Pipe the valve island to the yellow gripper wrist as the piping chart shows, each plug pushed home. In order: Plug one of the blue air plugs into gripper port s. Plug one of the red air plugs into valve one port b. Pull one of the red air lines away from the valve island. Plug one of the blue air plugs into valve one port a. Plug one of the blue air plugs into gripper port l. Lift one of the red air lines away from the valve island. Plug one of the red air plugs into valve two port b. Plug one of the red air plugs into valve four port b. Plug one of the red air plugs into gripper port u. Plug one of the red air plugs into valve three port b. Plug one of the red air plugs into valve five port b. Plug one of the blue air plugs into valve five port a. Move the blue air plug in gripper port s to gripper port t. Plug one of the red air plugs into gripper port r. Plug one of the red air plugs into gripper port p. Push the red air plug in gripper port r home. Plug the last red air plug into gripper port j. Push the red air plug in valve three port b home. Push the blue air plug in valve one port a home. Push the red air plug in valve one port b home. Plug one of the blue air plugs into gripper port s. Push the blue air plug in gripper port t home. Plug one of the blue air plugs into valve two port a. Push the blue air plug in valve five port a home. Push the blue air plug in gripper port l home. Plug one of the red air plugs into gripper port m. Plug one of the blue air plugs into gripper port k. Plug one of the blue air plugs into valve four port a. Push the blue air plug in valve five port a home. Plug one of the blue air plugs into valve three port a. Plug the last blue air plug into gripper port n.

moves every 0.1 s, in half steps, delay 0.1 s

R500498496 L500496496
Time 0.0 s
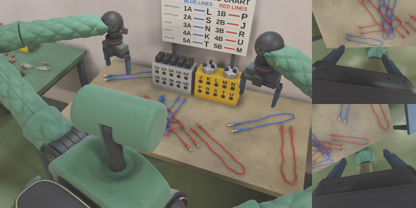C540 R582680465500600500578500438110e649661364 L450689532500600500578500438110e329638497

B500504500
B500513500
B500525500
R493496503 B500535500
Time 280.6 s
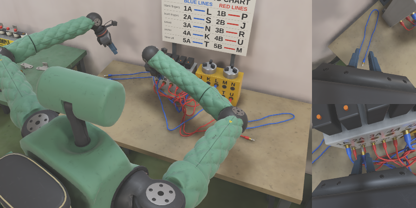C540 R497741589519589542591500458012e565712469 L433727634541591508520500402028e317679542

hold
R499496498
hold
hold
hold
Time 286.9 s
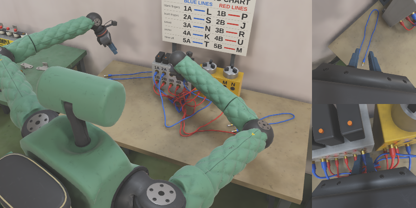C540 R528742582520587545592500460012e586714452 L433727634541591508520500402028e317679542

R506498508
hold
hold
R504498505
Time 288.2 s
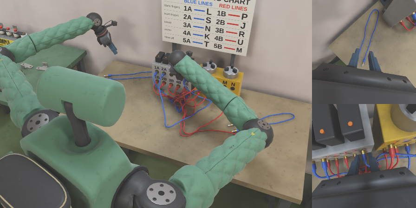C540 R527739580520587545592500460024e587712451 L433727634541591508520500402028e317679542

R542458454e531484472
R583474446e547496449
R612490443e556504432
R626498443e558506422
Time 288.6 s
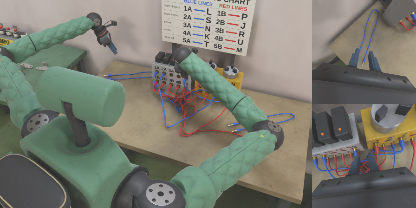C540 R539732570521586546591500459024e598710439 L433727634542591508520500402028e317679542

R616500445e551506425
R592510461
R565518483
R532526503
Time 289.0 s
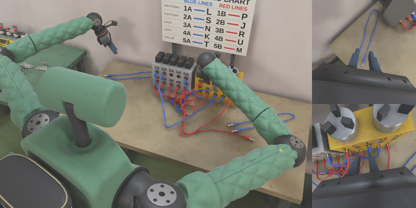C540 R561734562520586546591500459024e607712426 L433727634541591508520500402028e317680542

R516530510
R509530514
R508524512
R504512505
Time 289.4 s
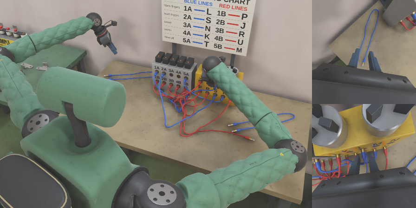C540 R565741565520587546591500459024e606715426 L433727634541591508520500402028e317680542

R502504499500500500476
hold
R499498498
hold
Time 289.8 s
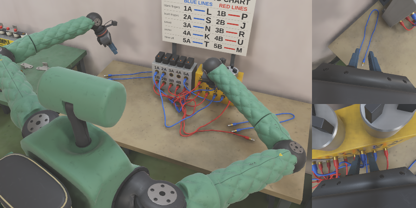C540 R566742565520587545591500459024e606715426 L433727634541591508520500402028e317680542

hold
hold
hold
hold
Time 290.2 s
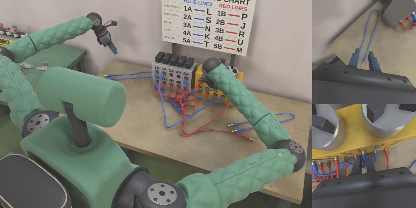C540 R565742565520587545591500459012e606715426 L433727634541591508520500402028e317680542

hold
R502496499
R503496501
R504496505
R505496506
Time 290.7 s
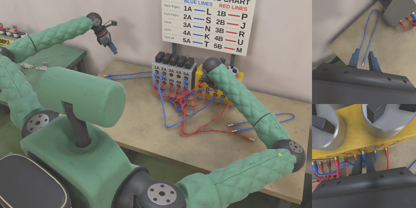C540 R565742565520587545591500459012e606715427 L433727634542591508520500402028e317680542

hold
hold
R505498502
R504498498
hold
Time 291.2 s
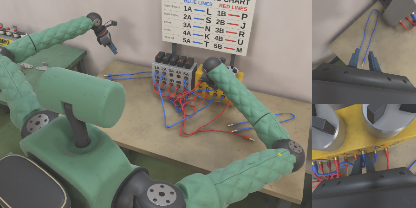C540 R565742565520587545591500460012e606715427 L433727634541591508520500402028e318679542

hold
hold
R500496496
R500496496500500500500
hold
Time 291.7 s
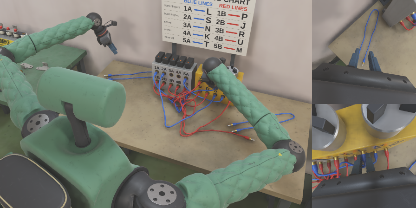C540 R565742565520587545591500459012e606715427 L433727634541591508520500402028e317680542

hold
hold
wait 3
R500496496500500500515
hold
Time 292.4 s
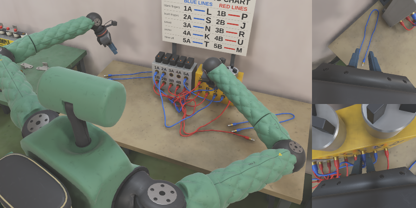C540 R565742565520587545591500460012e606715426 L433727634541591508520500402028e317680542

hold
hold
R498492496
R494474487502500499500
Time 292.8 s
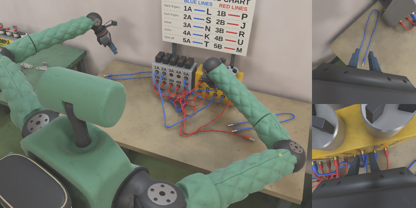C540 R565742565520587545591500459027e606715426 L433727634541591508520500402028e317680542

R493456475502504499507
R500452458500512500500
R509462445500526500500
R526488433500542500500
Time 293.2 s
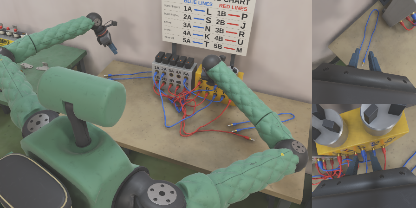C540 R565734559523587544589500454034e609712423 L433727634542591508520500402028e317680542

R538510425500556500500e509510481
R545520421500564500500e507514481
R546522419500566500500e505518482
R543524418498566501500e503524483
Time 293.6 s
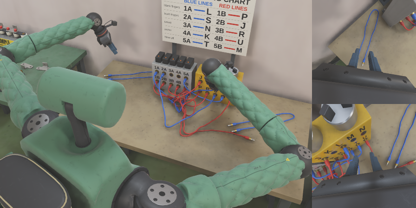C540 R573736544539586532563501423034e611715417 L433727634541591508520500402028e317680542

R543522418498564501500e508502483
R542522416497566499500e518464478
R543520418499566498500e523436478
R542522416500566500500e522430476
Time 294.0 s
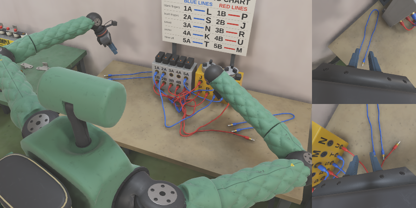C540 R582742527549587511522500402034e616709410 L433727634541591508520500402028e317680542

R540522417498564501500e518432478
R538520416498566501500e518426476
R537522419500564500500e515432475
R532526427501558502500e510442480
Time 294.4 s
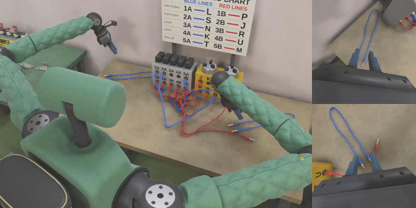C540 R590747511549586487475500403034e620694403 L433727634541591508520500402028e317680542

R524534442499546503500e506456489
R514542465498528501500e502470504
R506542484500512500500e495482513 Le513498509
R500526496e496494515
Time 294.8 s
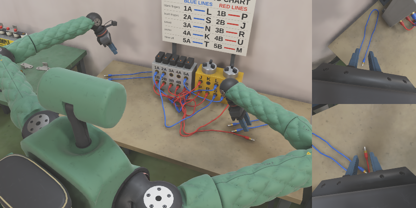C540 R594755501543587474449500414034e621686401 L433727634541591508520500402028e317679542

R501510497e494502511
hold
hold
hold
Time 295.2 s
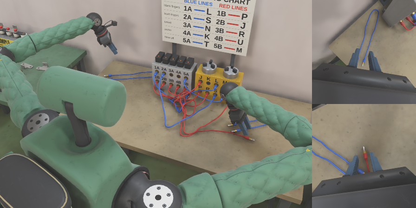C540 R595758501543587474449500414034e621685401 L433727634541591508520500402028e317679542

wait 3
R499498498
hold
R499498498
hold
hold
R501500497
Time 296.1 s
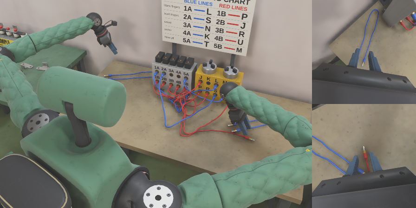C540 R594758501543587474449500414034e621685401 L433727634541591508520500402028e317679542

R505514496
R507528492
R507528492
R506520493
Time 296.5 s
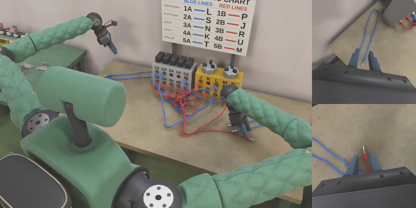C540 R595762500543587474449500414034e621688400 L433727634541591508520500402028e317679542

R503516496
R501514497
R501514497
R501512497
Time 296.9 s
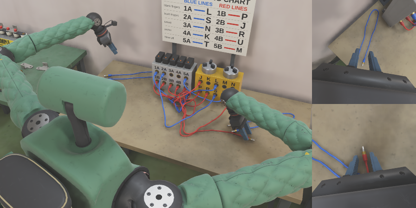C540 R596766500543587474449500414034e621690400 L433727634541591508520500402028e317679542

R501508497
R501504497
hold
R498498496500500500466
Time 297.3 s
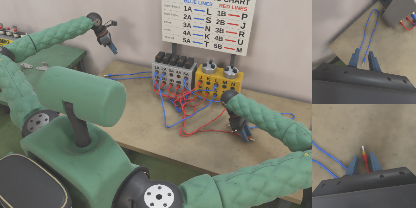C540 R596768500543587474449500414034e621691400 L433727634541591508520500402028e317679542

hold
hold
R501498497
hold
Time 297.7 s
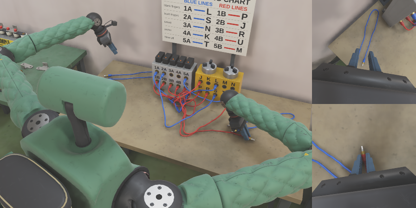C540 R596768500543587474449500414012e621691400 L433727634541591508520500402028e317679542

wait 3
R497474499e497488512 Le513500509
R495448503500498500500e497472512
R489430514500486500500
R482430524500474500500
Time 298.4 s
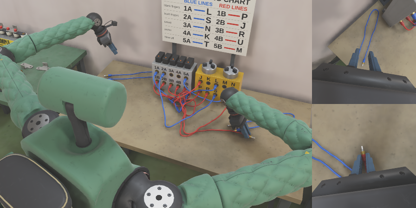C540 R595761501543587475450500413012e621686401 L433727634541591508520500402028e317680542

R477442540500460500500
R475460549500448500500e489474529
R473472555500442500500e488476530 Le514500511
R472474553500442500500e489480527
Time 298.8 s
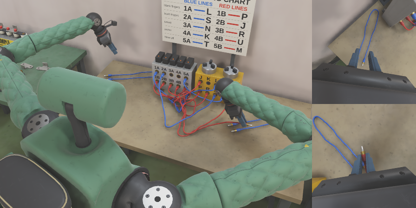C540 R590751510549587490480499402012e620679405 L433727634541591508520500402028e317679542

R471476551500442500500e491488522
R470470554503440501500e492486517
R467474553501442502500e491490519
R467472553500442500500e491492519
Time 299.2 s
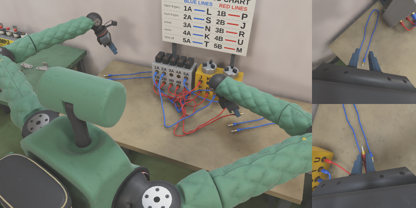C540 R584746522549587511523500403012e618675407 L433727634541591508520500402028e317680542

R467472553500440500500e492494517
R467474553503440501500e493496514
R467474553503442501500e495500513
R466472554501440502500e494502516
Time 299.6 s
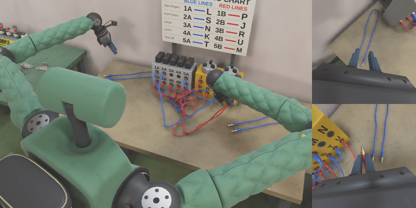C540 R577741534540587530561499421012e618673409 L433727634541591508520500402028e317680542

R467474551500442500500e491500522
R469480552502444499500e491502522
R483494554503460501500
R501510555501474502500
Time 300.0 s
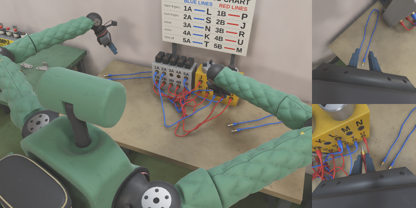C540 R570737545525586544587499451012e616672411 L433727634541591508520500402028e317680542

R512522550
R516522539500496500500
R510512522
R505502506
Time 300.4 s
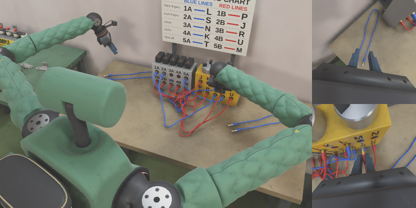C540 R572741556521587545591500459012e614676417 L433727634541591508520500402028e317680542

hold
hold
R501498497
hold
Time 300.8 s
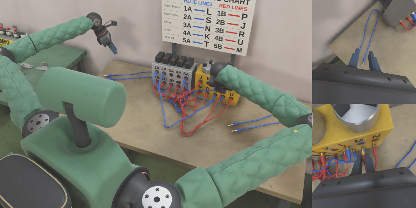C540 R573741556521587545591500459012e614676417 L433727634542591508520500402028e317680542

hold
hold
R502496499
R502496504500498500500
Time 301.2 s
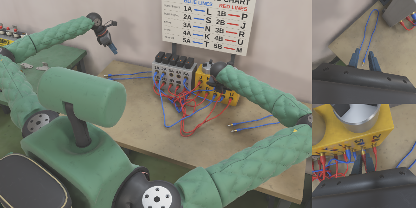C540 R573742556521587545591500459012e614676417 L433727634541591508520500402028e317680542

R503496507
R503496507
R503496507
R503496505e490502520
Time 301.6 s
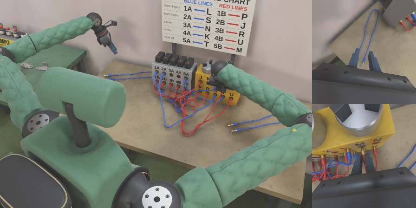C540 R574742558520587545591500459012e614676418 L433727634541591508520500402028e317680542

R504496505e490502520
R506498508e490504520
R506498508e491512519
R507498510e492510517
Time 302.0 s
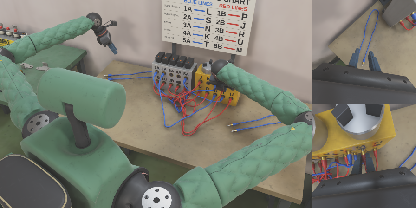C540 R574741560520587545591500459012e613676419 L433727634542591508520500402028e317680542

R506498508
R507498510
R508498512
R509498514
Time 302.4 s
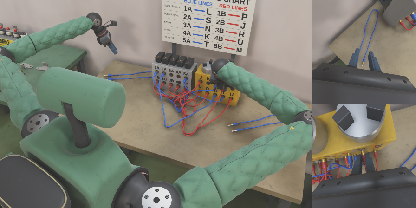C540 R575741561520587545591500459012e612676421 L433727634542591508520500402028e318680542

R508498512
hold
hold
R502498499502500499500
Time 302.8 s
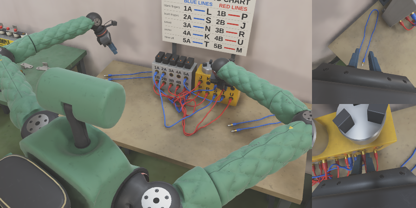C540 R575741561520588544591500459012e612676421 L433727634542591508520500402028e318680542

hold
hold
R500498500
hold
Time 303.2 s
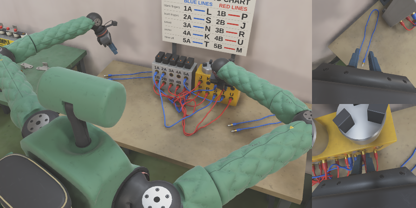C540 R575741561520587544591499459012e612676421 L433727634541591508520500402028e317680542

hold
R499498498503500501500
hold
hold
hold
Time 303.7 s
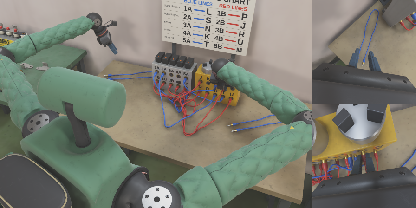C540 R575741561520587545591500459012e612676420 L433727634541591508520500402028e317680542

R500496496
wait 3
R498496496500500500515
hold
hold
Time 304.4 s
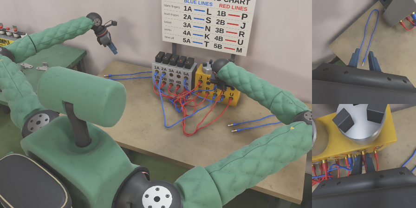C540 R575741561520587545591500459024e612676420 L433727634541591508520500402028e317680542

hold
R499490494
R494468483
R490452469502494499500
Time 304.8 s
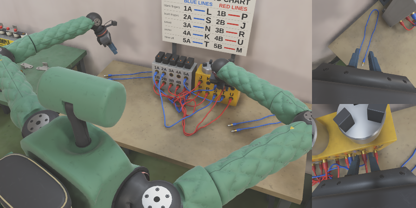C540 R574740561520587545591500459027e613675419 L433727634541591508520500402028e317680542

R488452461502478499500
R492466460500462500500e516496464
R497488461498446501500e520512458
R497506466499436503500e519526460
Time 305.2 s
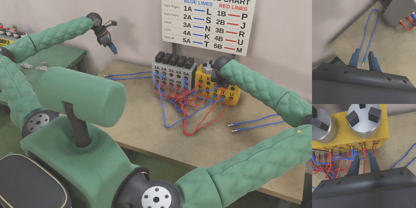C540 R572732553512587548597499477027e617673409 L433727634542591508520500402028e317680542

R500512467501432502500
R502512466501432502500
R500510462500432500500
R497512461500432500500
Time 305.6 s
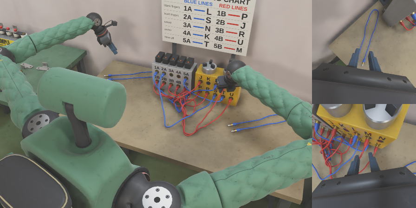C540 R572735547487587548597500526027e621680400 L433727634541591508520500402028e317680542

R499512461500432500500e505542491 Le513500509
R501512460501432502500e502540499
R504510461501430502500e499540503
R503512459500432500500
